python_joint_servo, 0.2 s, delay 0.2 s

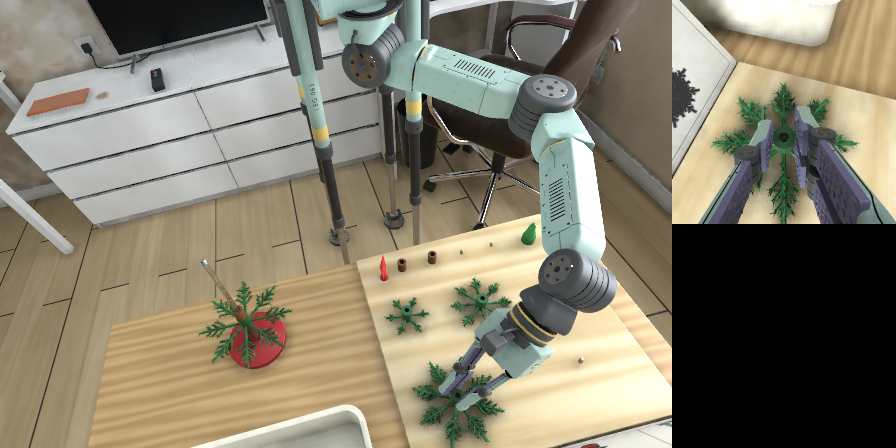R joints -46 83 91 76 60 58 58, 868 -85 48, 17 -69 -71, -97 -24 0, 19. Torso joints 612. Camera 1044 -230 718, -66 5 -75, 25 96 -15
arm.servo_j([-0.809, 1.443, 1.591, 1.329, 1.046, 1.017, 1.009])
arm.gripper.move(0.019)
torso.move(0.612)

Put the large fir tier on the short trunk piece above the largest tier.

arm.servo_j([-0.813, 1.506, 1.549, 1.347, 1.018, 1.058, 0.961])
arm.gripper.move(0.000)
